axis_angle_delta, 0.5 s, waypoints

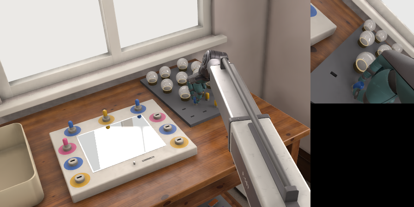R 660 -594 822, 0 0 -100, 92 -40 0, 0, tips 15 36 123, 16 64 122, 7 36 87, -8 32 78, -18 32 70. Base. Camera -5 374 1566, 57 -62 -54, -78 -62 -10

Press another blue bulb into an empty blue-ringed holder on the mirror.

position: 0.0 0.0 0.0; thumb: 0.2 1.4 -0.6; index: 0.2 -1.4 -0.3; middle: 0.0 -0.3 -0.6; ring: 0.0 -0.2 -0.6; little: 0.2 -0.1 -0.6
